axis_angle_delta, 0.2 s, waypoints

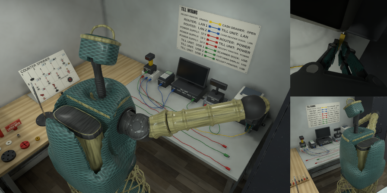R 725 -648 43, 7 -1 -100, -9 -100 1, 11. Base. Camera -583 -715 1314, 62 44 -65, 56 -83 -3

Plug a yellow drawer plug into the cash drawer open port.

position: 1.1 -0.1 0.0; rotation: -0.14 -0.97 0.22 0.4; gripper: 0.0
base: 0.0 0.0 0.0
